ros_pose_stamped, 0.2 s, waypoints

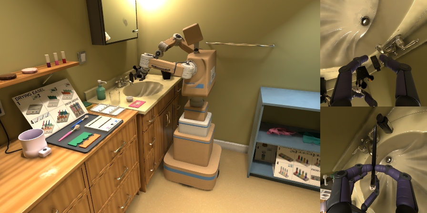R 559 -49 152, 71 18 -68, -43 -65 -63, 3, tips 0 -10 130, 0 10 130. L 558 32 90, 62 -34 -71, 73 59 35, 26, tips 0 22 146, 0 -21 147. Base. Camera -332 1688 640, 34 -85 -41, -93 -37 -1
right_pose: {position: {x: 0.5587, y: -0.0491, z: 0.1525}, orientation: {x: -0.849, y: 0.345, z: -0.322, w: 0.237}}
right_gripper: {position: 0.0033}
right_thumb: {thumb_x: 0.0000, thumb_y: -0.0099, thumb_z: 0.1299}
right_index: {index_x: 0.0000, index_y: 0.0101, index_z: 0.1305}
left_pose: {position: {x: 0.5583, y: 0.0319, z: 0.0896}, orientation: {x: 0.453, y: 0.806, z: 0.004, w: 0.381}}
left_gripper: {position: 0.0262}
left_thumb: {thumb_x: 0.0000, thumb_y: 0.0219, thumb_z: 0.1461}
left_index: {index_x: 0.0000, index_y: -0.0209, index_z: 0.1467}
base: {forward: 0.0000, left: 0.0000, turn_left: 0.000}

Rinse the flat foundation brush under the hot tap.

right_pose: {position: {x: 0.5698, y: -0.0605, z: 0.0871}, orientation: {x: -0.763, y: 0.514, z: -0.306, w: 0.245}}
right_gripper: {position: 0.0000}
right_thumb: {thumb_x: 0.0000, thumb_y: 0.0001, thumb_z: 0.1234}
right_index: {index_x: 0.0000, index_y: -0.0059, index_z: 0.1195}
left_pose: {position: {x: 0.6318, y: 0.0771, z: 0.1008}, orientation: {x: 0.571, y: 0.695, z: 0.139, w: 0.414}}
left_gripper: {position: 0.0263}
left_thumb: {thumb_x: 0.0000, thumb_y: 0.0217, thumb_z: 0.1461}
left_index: {index_x: 0.0000, index_y: -0.0210, index_z: 0.1466}
base: {forward: 0.0001, left: -0.0001, turn_left: -0.001}
